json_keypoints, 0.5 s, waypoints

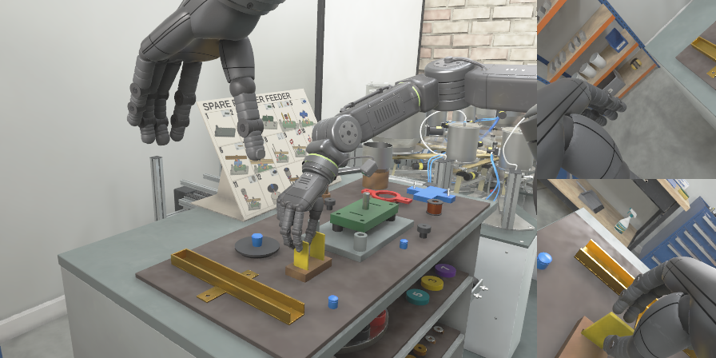R 456 123 73, 0 10 -100, 0 100 10, 20, tips 13 23 105, 20 55 105, 6 56 105, -8 33 55, -18 32 50. L 300 455 324, 0 0 -100, -100 0 0, 81, tips 13 10 103, 18 -89 104, 3 -90 105, -11 -90 102, -24 -88 86. Base. Camera 29 688 397, 64 -71 -29, -75 -67 0
{"right": {"points": [456.5, 111.5, 192.2, 456.3, 103.4, 70.8, 456.1, 143.2, 74.7], "thumb": [12.7, 22.9, 104.7], "index": [20.1, 55.3, 105.5], "middle": [5.5, 55.6, 105.2], "ring": [-8.1, 33.4, 55.0], "little": [-18.0, 32.4, 49.8]}, "left": {"points": [300.3, 454.5, 444.0, 249.6, 454.6, 324.2, 350.2, 454.7, 323.8], "thumb": [12.6, 10.4, 103.3], "index": [17.7, -89.1, 104.2], "middle": [3.3, -89.6, 105.2], "ring": [-10.6, -90.1, 102.1], "little": [-23.7, -87.9, 85.7]}, "base": [0.0, 0.0, 0.000]}

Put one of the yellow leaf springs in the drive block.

{"right": {"points": [456.7, 112.1, 191.4, 456.4, 111.8, 70.8, 456.3, 136.0, 73.2], "thumb": [12.8, 31.1, 104.7], "index": [20.2, 45.2, 105.7], "middle": [5.5, 47.1, 105.4], "little": [-17.9, 32.4, 49.7]}, "left": {"points": [300.4, 454.8, 443.9, 249.6, 454.7, 324.1, 350.2, 454.8, 323.7]}}
